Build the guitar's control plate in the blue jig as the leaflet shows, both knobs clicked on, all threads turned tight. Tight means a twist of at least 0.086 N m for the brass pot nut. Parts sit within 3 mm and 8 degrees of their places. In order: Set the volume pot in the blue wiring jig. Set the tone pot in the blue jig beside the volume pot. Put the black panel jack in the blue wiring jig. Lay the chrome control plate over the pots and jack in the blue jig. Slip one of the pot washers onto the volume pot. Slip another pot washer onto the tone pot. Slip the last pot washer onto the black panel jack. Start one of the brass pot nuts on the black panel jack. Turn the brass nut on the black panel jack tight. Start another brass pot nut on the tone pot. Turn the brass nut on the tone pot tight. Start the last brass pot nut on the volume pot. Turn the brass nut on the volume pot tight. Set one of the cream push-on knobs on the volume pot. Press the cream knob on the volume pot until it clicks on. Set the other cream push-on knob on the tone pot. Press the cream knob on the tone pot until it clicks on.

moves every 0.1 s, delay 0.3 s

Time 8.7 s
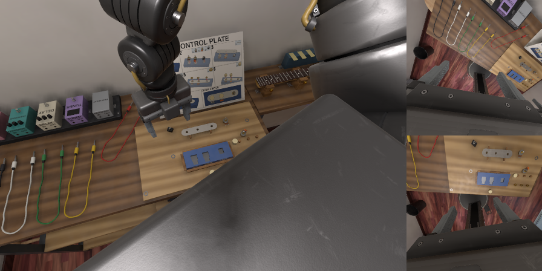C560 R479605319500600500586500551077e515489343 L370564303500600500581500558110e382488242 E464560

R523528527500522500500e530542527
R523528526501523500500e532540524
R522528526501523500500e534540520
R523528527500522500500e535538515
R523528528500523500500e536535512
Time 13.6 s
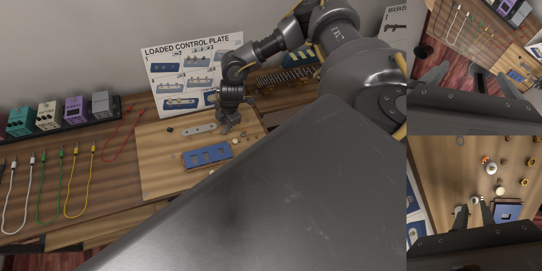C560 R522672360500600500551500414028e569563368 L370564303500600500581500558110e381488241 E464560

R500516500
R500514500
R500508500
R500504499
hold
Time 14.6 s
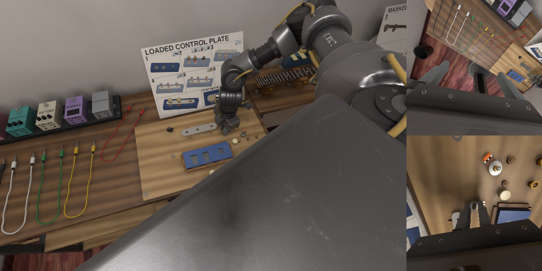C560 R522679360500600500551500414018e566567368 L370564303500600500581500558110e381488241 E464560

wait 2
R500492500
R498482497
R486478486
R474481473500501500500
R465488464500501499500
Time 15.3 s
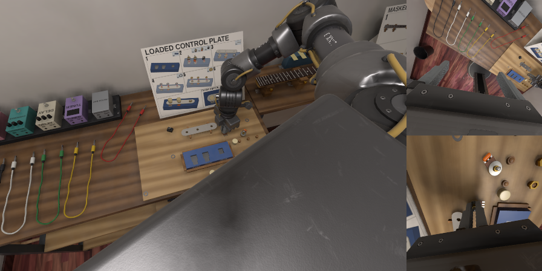C560 R522678360500600500551500414008e566566368 L370564303500600500581500558110e382488241 E464560

R461493460500501499500e450505503
R461496460500501500500e445506499
R462497460500501500500
R464498462500501500500
R469500466
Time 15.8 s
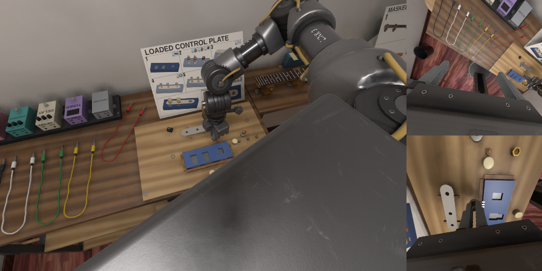C560 R506669343500600500550500413008e546565369 L370564303500600500581500558110e382488241 E464560

R480505478499501500500
R491509490
R498508498
hold
hold
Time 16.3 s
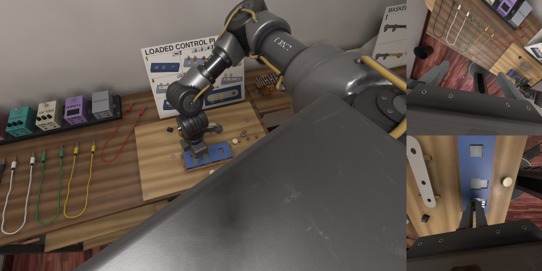C560 R491670328501600500548500413008e528569366 L370564303500600500581500558110e382488241 E464560

R500500500
hold
hold
hold
hold
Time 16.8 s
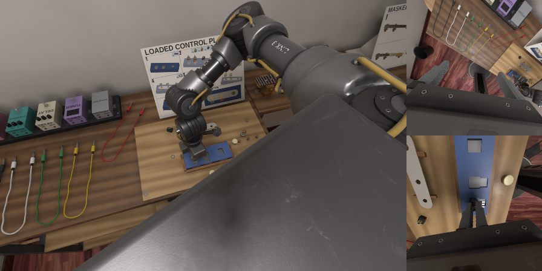C560 R490672327500600499548499412008e527571365 L370564303500600500581500558110e381488241 E464560

R500501499498500502500
R499502497496500503500
R499504498494500504500
R500504500494500504500
R501503500496500502500
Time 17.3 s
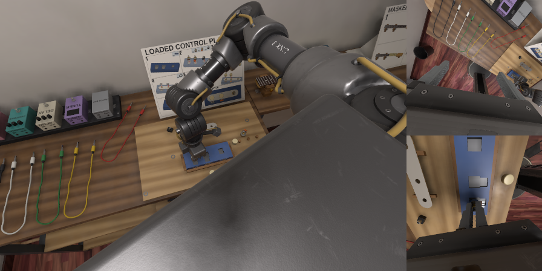C560 R490672327499600498548499412008e530572366 L370564303500600500581500558110e382488241 E464560

hold
R500500501
R501500502
R501500503
R502500503
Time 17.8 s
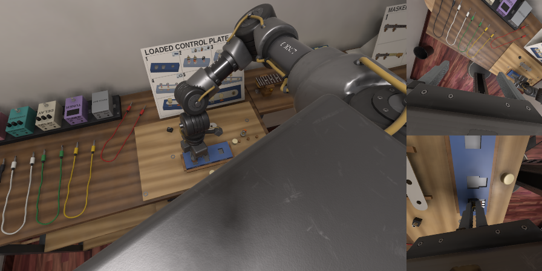C560 R490674326495599491548495413008e534573366 L370564303500600500581500558110e381488241 E464560

R502501502
R501501501501500499500
R501502500504500498500
R500502499506500497500
R500502499506500497500
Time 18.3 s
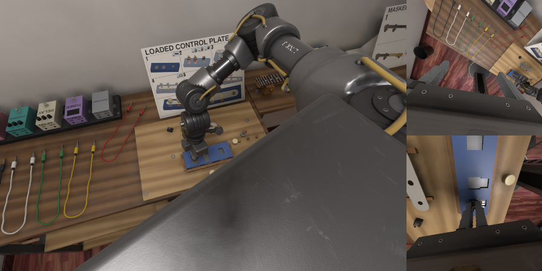C560 R491674328495599491548494413008e536573367 L370564303500600500581500558110e382488241 E464560

R499501498505500497500
R499501499503497498500
R500502499501494499500
R500502500500498500500
R501501500500505500500
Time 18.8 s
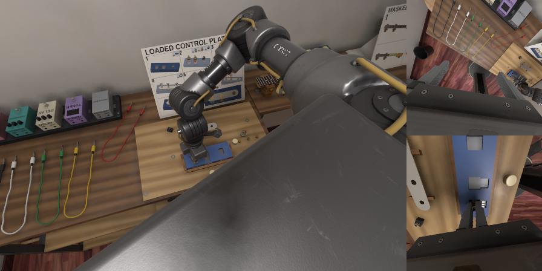C560 R490675327500600500549500413008e527574364 L370564303500600500581500558110e382488241 E464560

R500500500500508500500
R500500499500507500500
R500501500500501500500
R500501500500496500500
R500501500500496500500
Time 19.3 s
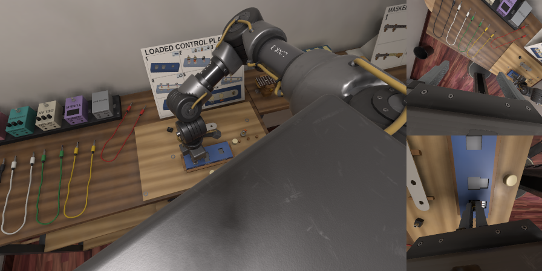C560 R490675327500600500545500411008e527574364 L370564303500600500581500558110e381488241 E464560

R500501499
hold
hold
R500501500500500500510
hold
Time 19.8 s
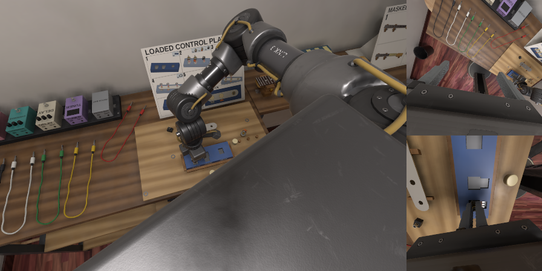C560 R490676327500600500548500412008e527575364 L370564303500600500581500558110e381488241 E464560

hold
hold
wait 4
R501492500
R503483501500501500510
R513479508500505500500e513481508
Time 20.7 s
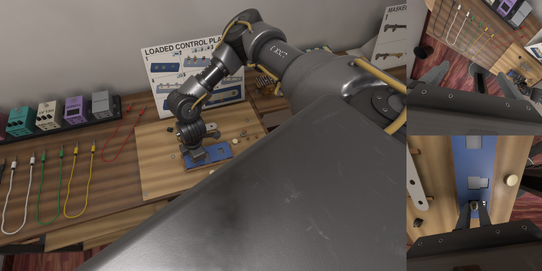C560 R490676327500600500548500412018e527575364 L370564303500600500581500558110e381488241 E464560

R526482514500510500500
R536489520500514500500
R542497524500516500500
R544501525500516500500
R544501525500516500500
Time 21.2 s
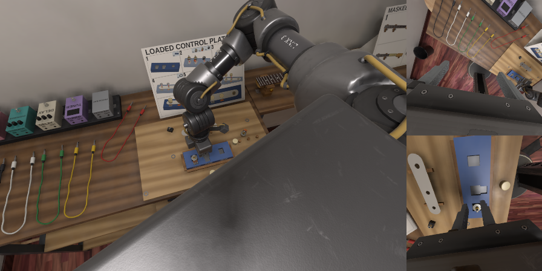C560 R498668331500600500539500408028e534568367 L370564303500600500581500558110e382488241 E464560

R543500524500516500500e556490497
R542500523500517500500
R543500524500517500500
R543501524500516500500
R541502523500515500500
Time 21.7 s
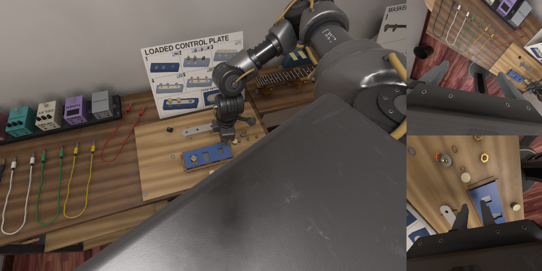C560 R523668345500600500506500400028e569563368 L370564303500600500581500558110e381488241 E464560

R534504519500513500500
R522507512500509499500
R509510506
R502507501
R500503500
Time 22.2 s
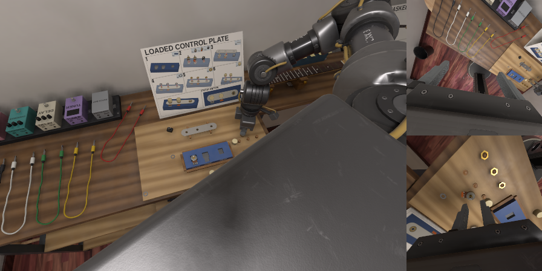C560 R541669356500600500482500402028e588561362 L370564303500600500581500558110e381488241 E464560

hold
R500500500
hold
hold
hold
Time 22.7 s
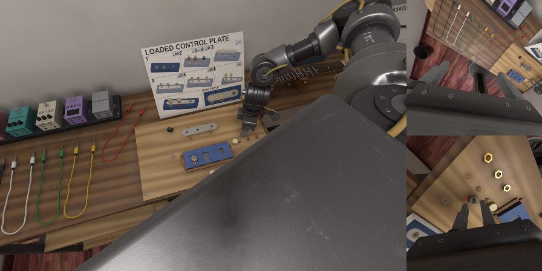C560 R543672356500600500481500402028e589562361 L370564303500600500581500558110e381488241 E464560

hold
hold
R500504500500501501490
R500508500
R500513500
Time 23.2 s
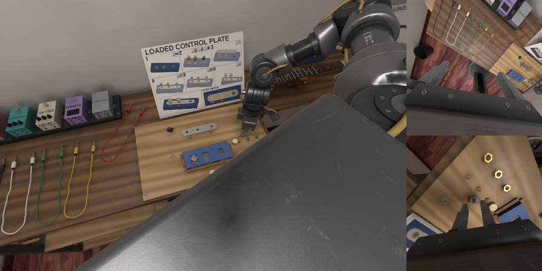C560 R542672356500600500481500402028e589562361 L370564303500600500581500558110e382488241 E464560

R500516500e490506503
R500514499e492506502
R499508500
R499503500
R501501500
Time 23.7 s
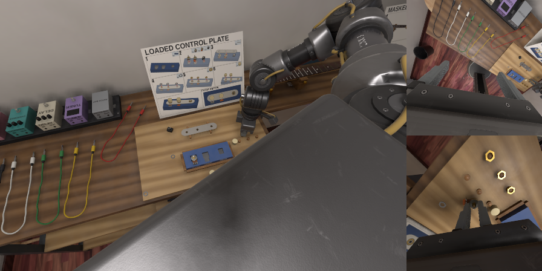C560 R542678356500600500480500402018e587565361 L370564303500600500581500558110e381488241 E464560

hold
R501501500500500500482
hold
hold
hold
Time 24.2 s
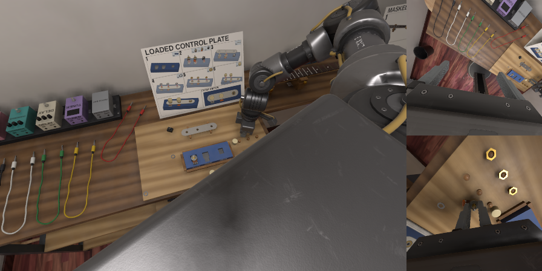C560 R542679357499600500480500402018e587566362 L370564303500600500581500558110e381488241 E464560

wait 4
R500492499
R499483499500501500500
R493478496500511500500
R487480491500522499500
R482487488500530499500
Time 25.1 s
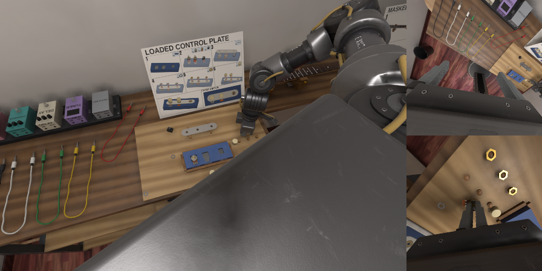C560 R542678356499600500480500402008e587565361 L370564303500600500581500558110e381488241 E464560

R479495487500535500500
R478499486500537500500
R479499486500536500500e476506507
R478499486500536500500e475506507
R478499486500537500500e475507506
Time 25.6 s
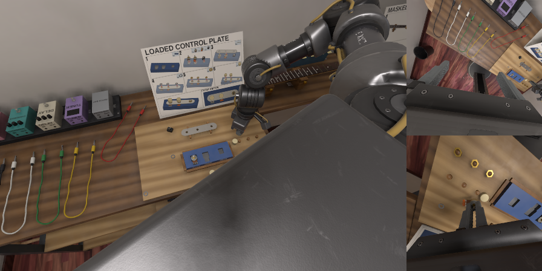C560 R534670351500600500437500423008e582565364 L370564303500600500581500558110e382488241 E464560

R478499485500538500500e475508505
R478499486500537500500e474506505
R478499486500537500500
R478498486500537500500
R478498485500537500500
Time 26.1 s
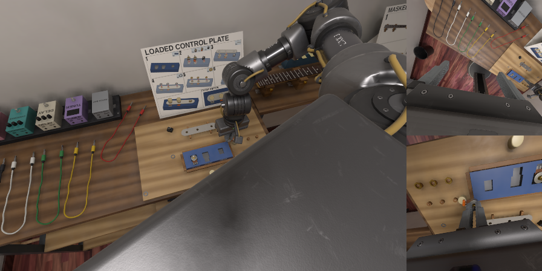C560 R524669344500600500404500473008e571567366 L370564303500600500581500558110e381488241 E464560

R478499485500537500500
R479499486500537500500
R479499486500537500500e473505500
R480500487500534500500e474505499
R482502489500530500500e477506498
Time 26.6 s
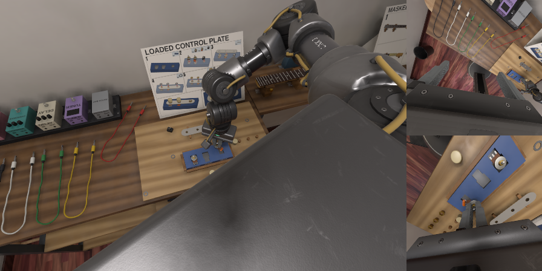C560 R511669336500600500411500545008e553572368 L370564303500600500581500558110e382488241 E464560

R488506492500520500500
R495509497500509500500
R500508499500503501500
hold
hold
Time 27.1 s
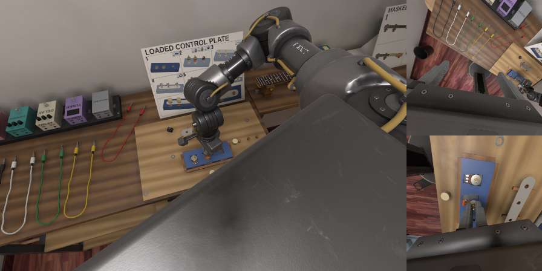C560 R502670331500600500443500582008e544575367 L370564303500600500581500558110e382488241 E464560

hold
R499500500
hold
hold
hold
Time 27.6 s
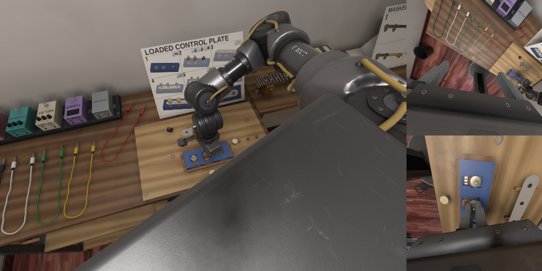C560 R502672330499600500445499583008e544577366 L370564303500600500581500558110e381488241 E464560

R500501499497500501500
R499503498495500502500
R499504499494501503500
R500503500494500504500
R501502501496500503500
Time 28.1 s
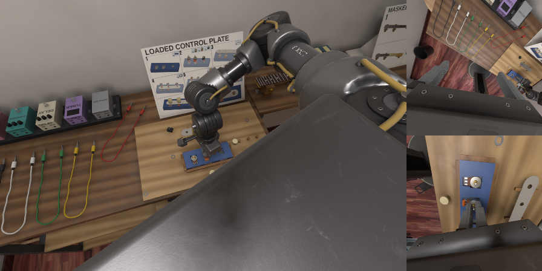C560 R502672330499600499445501583008e545577366 L370564303500600500581500558110e381488241 E464560

hold
R500501501
R500501502
R501500502
R502500502
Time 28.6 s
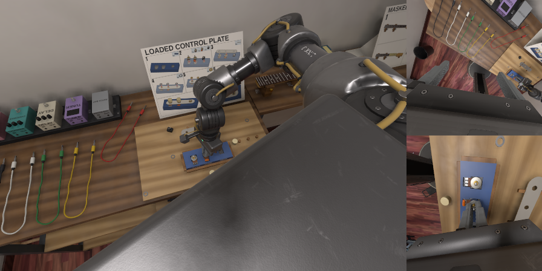C560 R502674330495599491445505583008e552578366 L370564303500600500581500558110e381488241 E464560

hold
R501501502502500499500
R500502501504500498500
R499502500505500497500
R498502499506500497500
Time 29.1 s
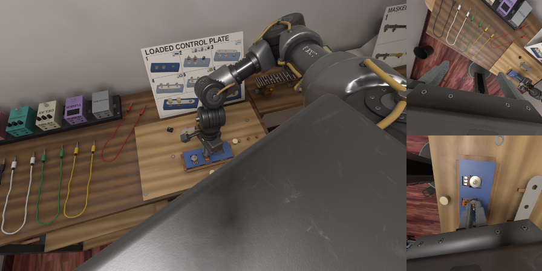C560 R502674331495599491445505583008e553577366 L370564303500600500581500558110e381488241 E464560

R498501498506500497500
R499501499503497498500
R499502499501494499500
R500502499500499500500
R500501499500505501500
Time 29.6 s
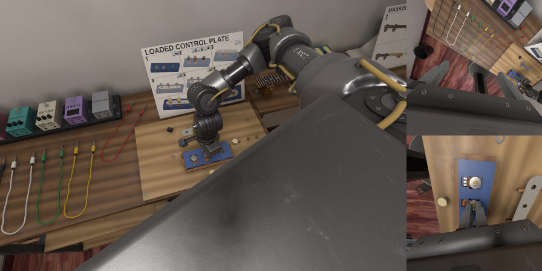C560 R502675330499600499445500584008e545579365 L370564303500600500581500558110e382488241 E464560

R500500500500508501500
R499500500500507500500
R498501500500501500500
R498501500500496500500
R498502500500496500500
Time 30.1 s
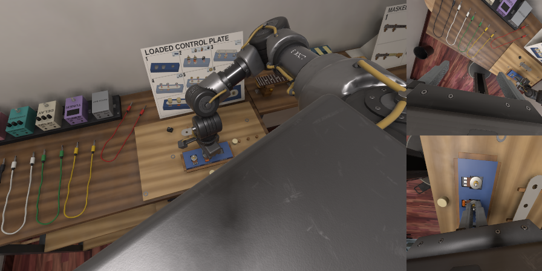C560 R502675330500600500447500585008e545580365 L370564303500600500581500558110e381488241 E464560

hold
R499501499
R499501499500500501500
hold
hold
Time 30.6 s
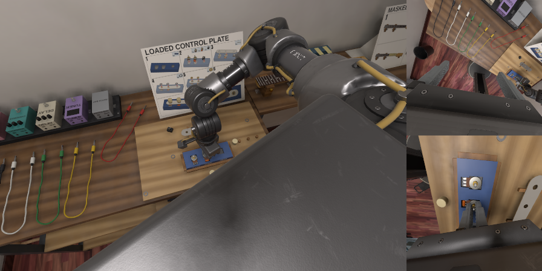C560 R502676331501600500445500584008e544580365 L370564303500600500581500558110e381488241 E464560

R499501499500500500510
hold
hold
hold
hold
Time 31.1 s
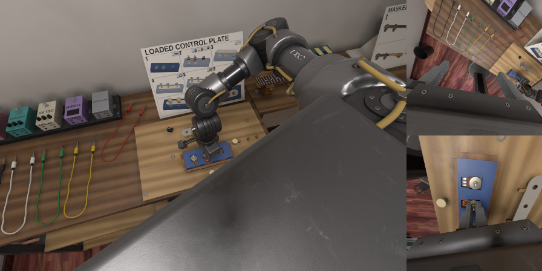C560 R502676331500600501445500584010e544580365 L370564303500600500581500558110e381488241 E464560

hold
R500493499
R499484501499499500515
R491479507500495500500e493481506
R482481514500490500500e487480505
R473488521500486500500e484485503
R468496526500483500500e482490501
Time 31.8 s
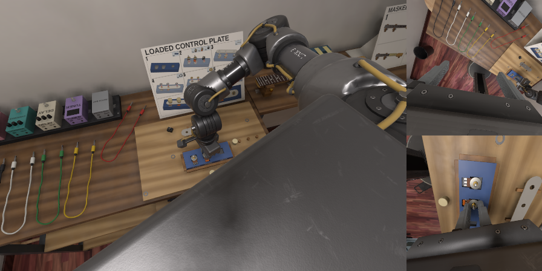C560 R502673331500600500445500583018e544578366 L370564303500600500581500558110e381488241 E464560

R467500528500482500500e479492499
R466501528500481500500
R467501527500481500500
R466501527500482500500
R466500527501482500500
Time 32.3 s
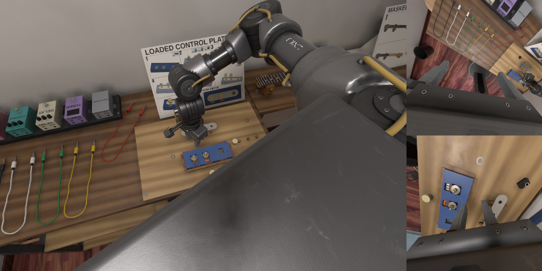C560 R486668343500600500423500563033e533570367 L370564303500600500581500558110e381488241 E464560

R468501526501482500500
R471506524500484501500
R477511519500487501500
R487513511501492500500
R495512504
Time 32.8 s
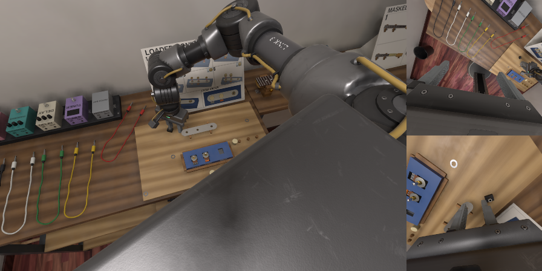C560 R470668356501600500407501537033e521568364 L370564303500600500581500558110e381488241 E464560

R500508500
hold
R500500500
hold
hold
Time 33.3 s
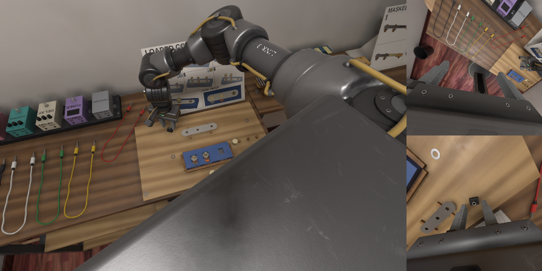C560 R463674362500600500403500525033e514571361 L370564303500600500581500558110e381488241 E464560

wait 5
R500506500500502500500
R501511500500503500500
R501513500
R500511500
R500507500
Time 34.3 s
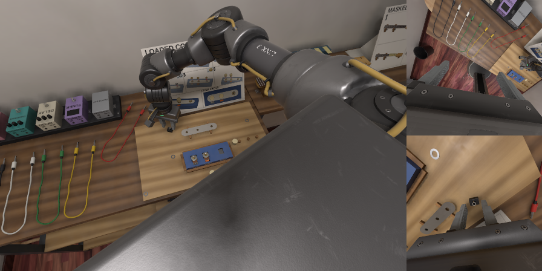C560 R463675362500600501403500526033e514572361 L370564303500600500581500558110e381488241 E464560

hold
hold
R500500500500501500467
hold
hold
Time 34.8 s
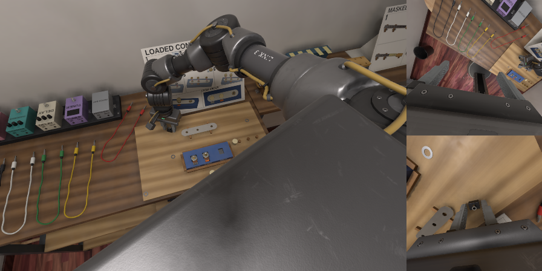C560 R463679362500600500404500528033e513575359 L370564303500600500581500558110e381488241 E464560

hold
hold
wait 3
R501490500e502490504
R504480498500501500500
R516478492500508500500
